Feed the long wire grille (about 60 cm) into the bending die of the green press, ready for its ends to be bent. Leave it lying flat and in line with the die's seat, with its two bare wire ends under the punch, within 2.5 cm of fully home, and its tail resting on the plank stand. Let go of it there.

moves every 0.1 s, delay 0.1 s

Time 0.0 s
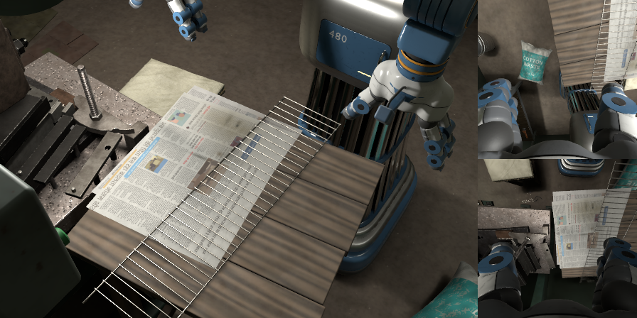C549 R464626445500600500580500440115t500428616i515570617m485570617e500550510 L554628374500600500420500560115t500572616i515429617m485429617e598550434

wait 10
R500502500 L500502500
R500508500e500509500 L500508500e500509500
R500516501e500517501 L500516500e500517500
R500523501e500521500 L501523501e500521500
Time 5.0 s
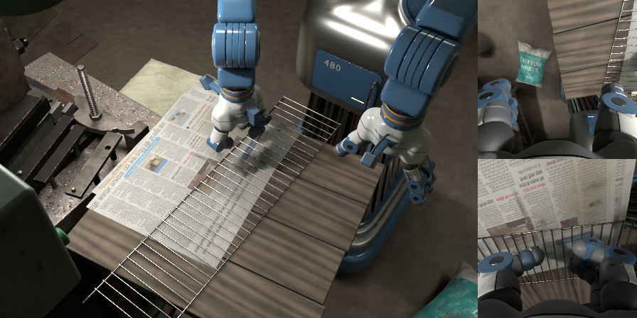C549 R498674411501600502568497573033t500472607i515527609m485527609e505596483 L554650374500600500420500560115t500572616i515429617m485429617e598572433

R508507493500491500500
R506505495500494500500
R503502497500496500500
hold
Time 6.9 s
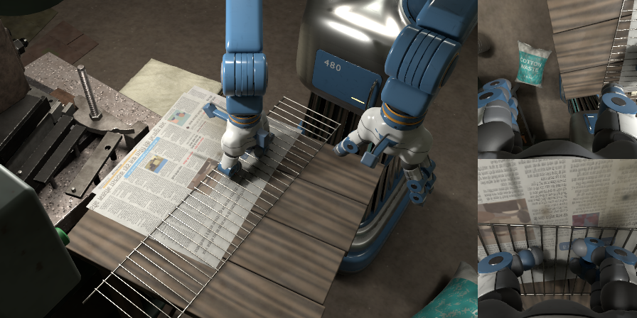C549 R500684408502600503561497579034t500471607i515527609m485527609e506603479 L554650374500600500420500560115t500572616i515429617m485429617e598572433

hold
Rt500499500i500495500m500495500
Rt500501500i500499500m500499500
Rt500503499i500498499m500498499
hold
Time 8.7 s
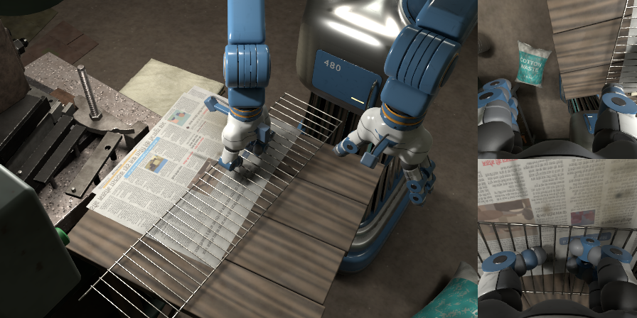C549 R501680408500600500564500577026t500474608i515523609m485523609e506599480 L554650374500600500420500560115t500572616i515429617m485429617e598572433

R501493494499512501500
R501495492499516501500
R502496491498518500500
R502497491498518500500
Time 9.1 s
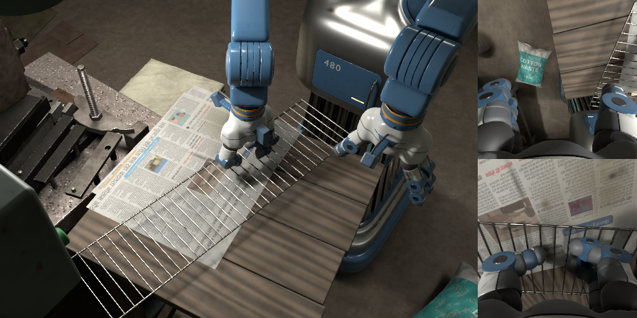C549 R501678404499600499580502560026t500474608i515523609m485523609e509599478 L554650374500600500420500560115t500572616i515429617m485429617e598572433

R502499492499518501500
R502499491499518501500
R502499491498518501500
R502499491498518500500
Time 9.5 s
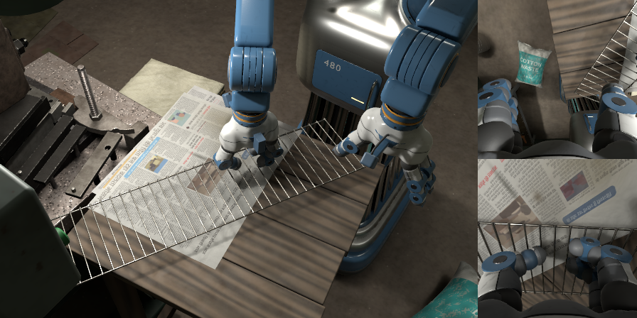C549 R502678400498600498593502536026t500474608i515523609m485523609e513602475 L554650374500600500420500560115t500572616i515429617m485429617e598572433

R502498491498518500500
R501499491499519501500
R501499491499519501500
R500499492498518501500
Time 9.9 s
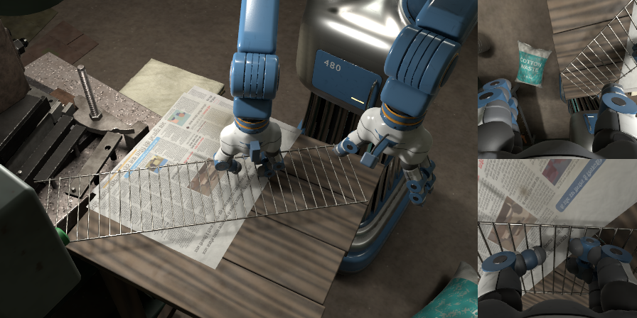C549 R502678396498600498600503508026t500474608i515523609m485523609e516606472 L554650374500600500420500560115t500572616i515429617m485429617e598572433

R497500493499518500500
R494501493499518500500
R493502494499517501500
R490501497499515501500
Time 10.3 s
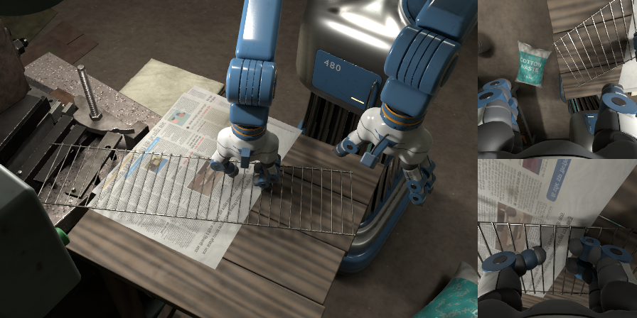C549 R500679393497600497598502480026t500474608i515523609m485523609e519612469 L554650374500600500420500560115t500572616i515429617m485429617e598572433

R488501499499512501500
R489501500499509501500
R492502500499506500500
R493501501
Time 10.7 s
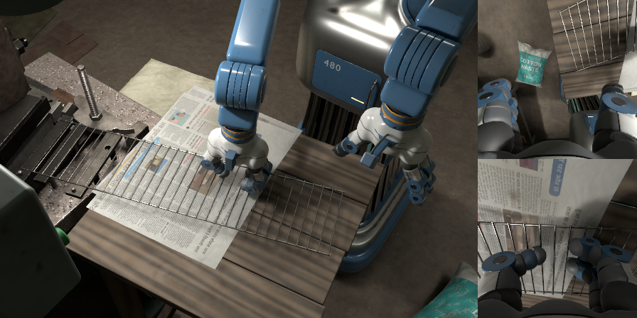C549 R495680393497600497594501466026t500474608i515523609m485523609e519616469 L554650374500600500420500560115t500572616i515429617m485429617e598572433

R495500502
R498499501500500501500
hold
hold
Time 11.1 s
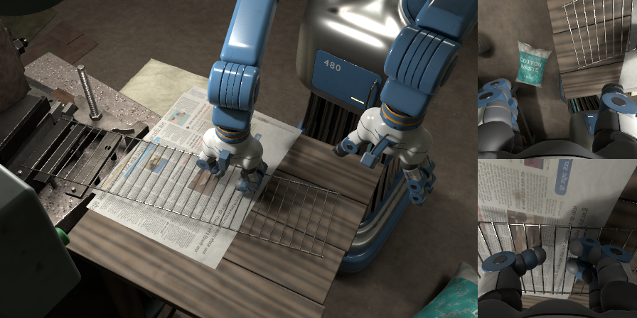C549 R494680393497600497594501465026t500474608i515523609m485523609e518617469 L554650374500600500420500560115t500572616i515429617m485429617e598572433

hold
R498499501
R496500502
R494501503
R493502503
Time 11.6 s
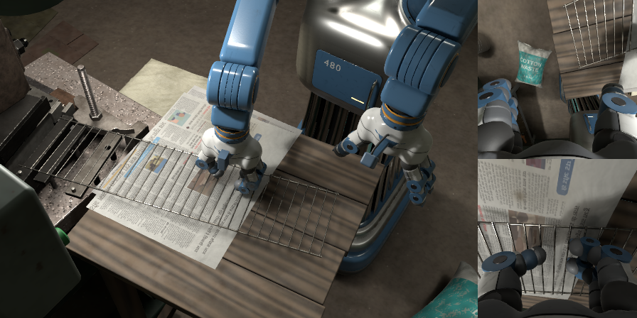C549 R493681394497600497594501465026t500474608i515523609m485523609e517617469 L554650374500600500420500560115t500572616i515429617m485429617e598572433

R493504502
R495505502
R497505501
R499504501
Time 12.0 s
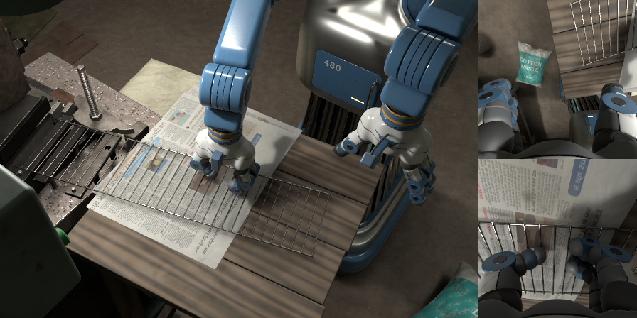C549 R490683395497600497594501465026t500474608i515523609m485523609e516619470 L554650374500600500420500560115t500572616i515429617m485429617e598572433

hold
R500500500
hold
hold
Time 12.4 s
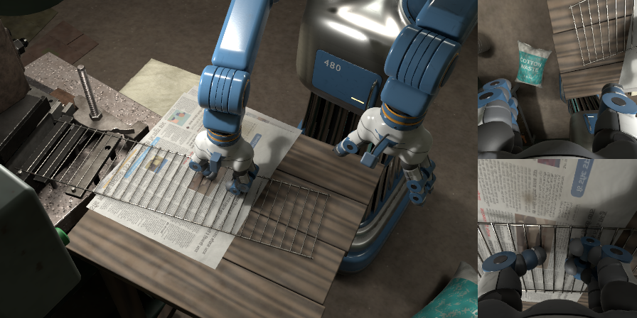C549 R490684395498600497594501465024t500475608i516523609m485520607e516619470 L554650374500600500420500560115t500572616i515429617m485429617e598572433

hold
hold
R500501500500500500500
R499500500t500503498i500498499m500502501
R499500500500500501500t500499499i499502500m500505502
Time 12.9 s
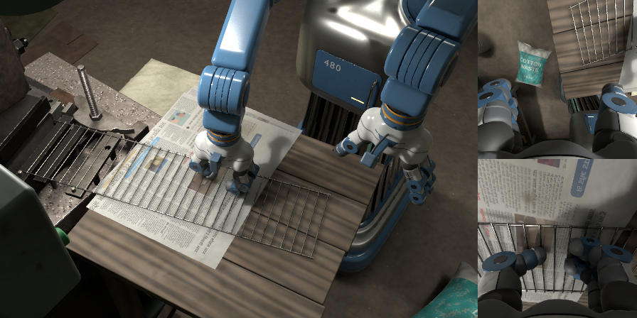C549 R490684395498600497594501465024t500475608i516524609m485520607e516619469 L554650374500600500420500560115t500572616i515429617m485429617e598572433

Rt500497500i499503500m500507502
hold
Rt500497500i500503501
Rt500499500i500503501
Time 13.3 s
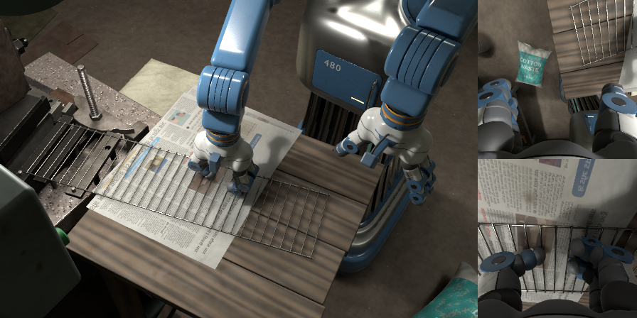C549 R490684395498600497594501465030t500473608i515525609m485525609e516620469 L554650374500600500420500560115t500572616i515429617m485429617e598572433

hold
R501498500
R501495500
R500490500
